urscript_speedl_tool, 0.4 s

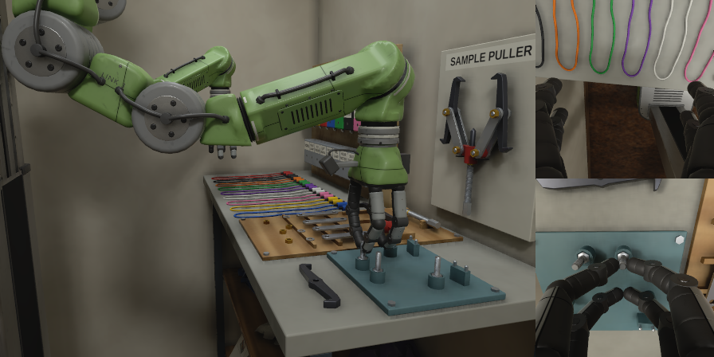R 165 212 611, 0 100 0, -26 0 97, 6, tips 19 -13 147, 18 10 147, -18 5 147, -18 -9 147. L -137 140 1200, 0 100 0, 31 0 -95, 126, tips 18 74 147, 18 -74 147, -18 -74 147, -18 74 147. Base. Camera 259, 0 18 98, 100 1 0

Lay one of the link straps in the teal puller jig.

speedl(in_tool([0.000, 0.015, -0.048, 0.00, 0.00, 0.00]), a=5) # right
rq_move(197) # right
set_thumb([0.000, -0.026, 0.000]) # right
set_index([0.000, 0.030, 0.000]) # right
set_middle([0.000, 0.044, 0.001]) # right
set_ring([0.000, -0.033, 0.001]) # right
speedl(in_tool([0.000, 0.000, 0.000, 0.00, 0.00, 0.00]), a=5) # left
rq_move(0) # left
set_thumb([0.000, 0.000, 0.000]) # left
set_index([0.000, 0.000, 0.000]) # left
set_middle([0.000, 0.000, 0.000]) # left
set_ring([0.000, 0.000, 0.000]) # left
set_base([0.000, 0.000, 0.000])
